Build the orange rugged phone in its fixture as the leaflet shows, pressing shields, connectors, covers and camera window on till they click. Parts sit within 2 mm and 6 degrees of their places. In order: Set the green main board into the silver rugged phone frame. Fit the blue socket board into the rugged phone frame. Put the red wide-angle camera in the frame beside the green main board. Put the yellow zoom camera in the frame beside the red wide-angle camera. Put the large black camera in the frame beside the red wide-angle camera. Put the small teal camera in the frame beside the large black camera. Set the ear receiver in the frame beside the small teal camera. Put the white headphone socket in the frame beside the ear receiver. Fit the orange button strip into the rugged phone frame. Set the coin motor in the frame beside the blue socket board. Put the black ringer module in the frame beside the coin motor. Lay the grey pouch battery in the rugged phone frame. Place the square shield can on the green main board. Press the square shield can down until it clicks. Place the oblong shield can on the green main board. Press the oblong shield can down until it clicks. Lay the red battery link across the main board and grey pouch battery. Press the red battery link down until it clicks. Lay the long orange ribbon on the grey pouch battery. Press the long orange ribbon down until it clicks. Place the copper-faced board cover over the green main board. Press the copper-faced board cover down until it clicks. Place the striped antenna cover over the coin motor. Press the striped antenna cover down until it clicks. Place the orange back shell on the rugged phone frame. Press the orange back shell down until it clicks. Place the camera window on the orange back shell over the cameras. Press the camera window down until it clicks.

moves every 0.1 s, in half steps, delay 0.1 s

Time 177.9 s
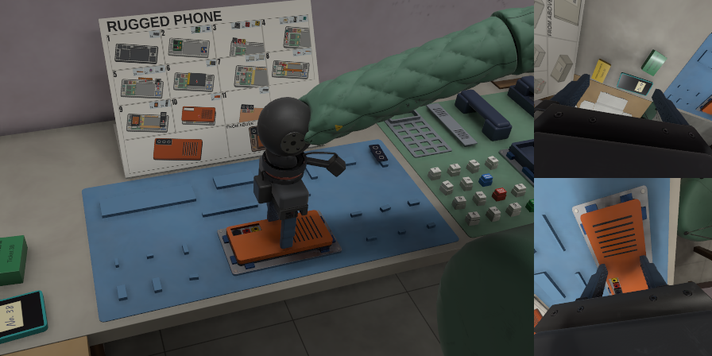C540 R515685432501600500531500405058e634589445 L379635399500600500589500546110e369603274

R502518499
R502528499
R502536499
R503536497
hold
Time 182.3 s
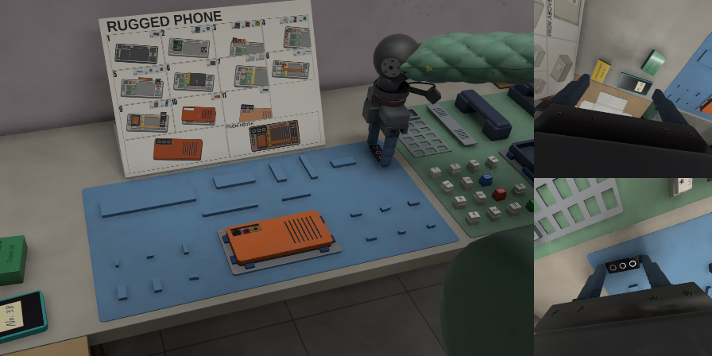C540 R568689496500600499521499402065e674602433 L380635399500600500589500546110e369603274

R500496497501500502488
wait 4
R502498499500500500497
hold
R502498499500500500497
R502498499500500500497
R502496499500502500497
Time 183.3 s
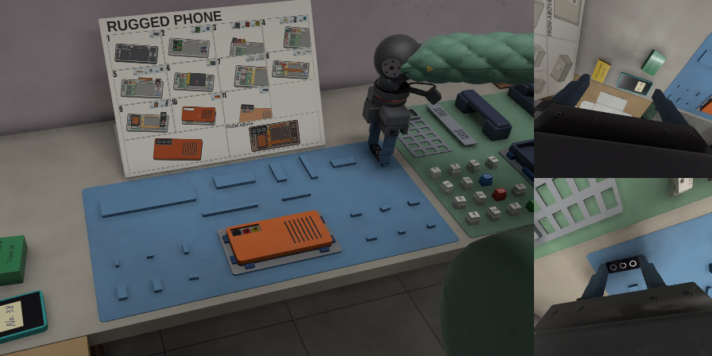C540 R568689495500600500522500402055e675602433 L380635399500600500589500546110e369603274

R502490499500502500497
R498480494500502500497
R479470478502512499497
R458466459502526499497
R432466437500540500500e453472518
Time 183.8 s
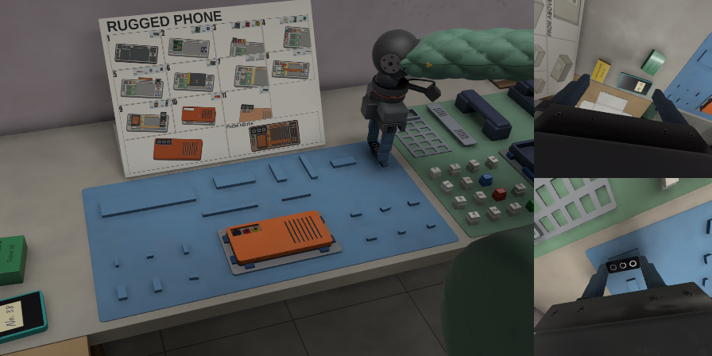C540 R564684492500600500512500401055e673600433 L380635399500600500589500546110e369603274

R416470421497552500500e440466522
R410478414499556498500e430468525
R407490411499560498500e425474526
R410494414500558500500e420472525
R411496415498558501500e417476525
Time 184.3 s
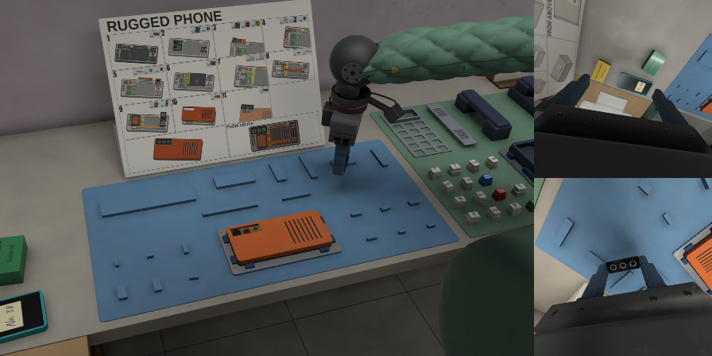C540 R541680471501600500463500407055e658591438 L379635399500600500589500546110e369603274

R408496412498558501500e410474523
R408498412500558500500
R411498415500558500500
R410500414500560500500e395478518
R411506415500558500500e391478513
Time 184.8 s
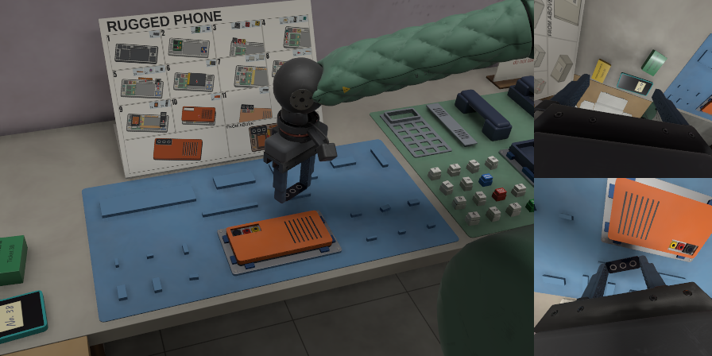C540 R517680449501600499421500439055e636583442 L379635399500600500589500546110e369603274

R415510417500556500500e388482510
R431514433498546501500e407494507
R453514453498532501500
R478514477498516501500
R496510493500506500500
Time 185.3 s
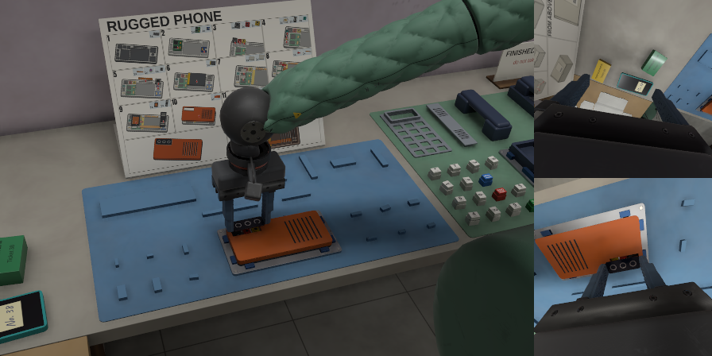C540 R500684434501600498405500469055e617579443 L379635399500600500589500546110e369603275

R503504500
R502500499500500500497
R502498499500500500497
R502498499500500500497
R503496500500500500497
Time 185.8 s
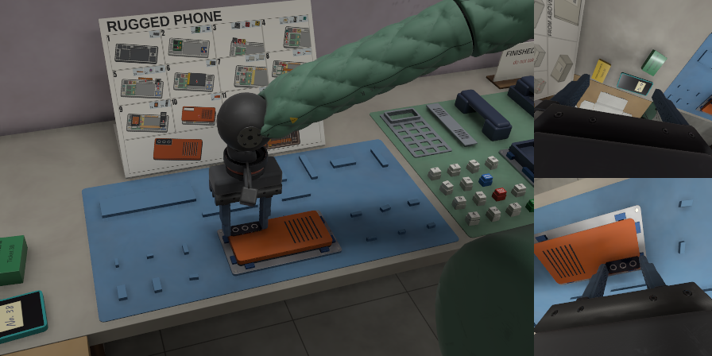C540 R500685434501600498405501470055e616579444 L379635398500600500589500546110e369603274

R503496500500500500497
R503498500501500502497
R503498500501500502497
R504498499500500500497
R503496497500500500497
hold
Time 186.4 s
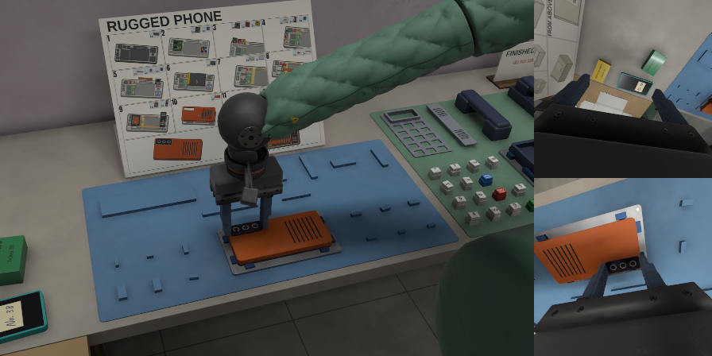C540 R500685434501600498405501470055e616579443 L379635399500600500589500546110e369603274

R502498499
R503500500497500500497
R503500500496500498497
R503502500496500498497
hold
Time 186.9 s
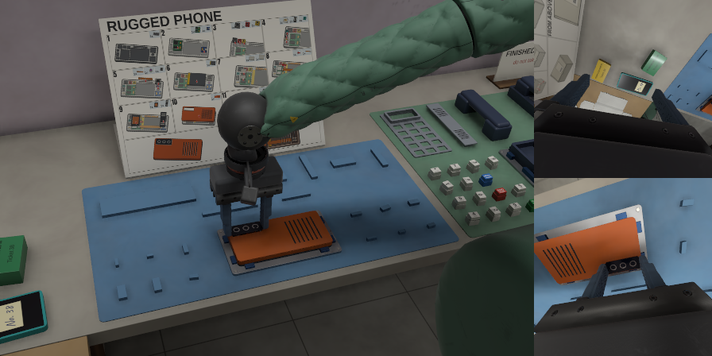C540 R501685434502600496405501470055e616580444 L379635399500600500589500546110e369603275

hold
R502500499500500500510
R503500500500500500504
hold
hold
hold
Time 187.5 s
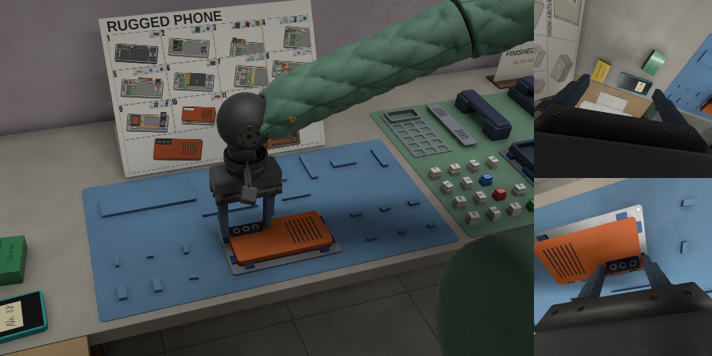C540 R500686434502600496405501470059e616580444 L379635399500600500589500546110e369603275

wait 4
R504498499
hold
hold
hold
R503492500
R503486500501500502500
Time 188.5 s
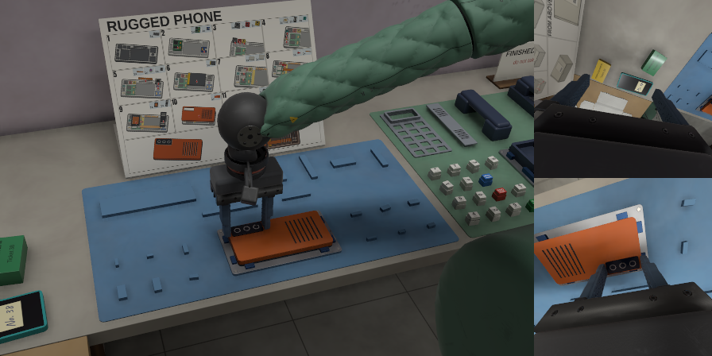C540 R501686434502600496405501470059e616580444 L379635399500600500589500546110e369603275

R503486497504500502500
R503492497507500505500
R503496497
hold
hold
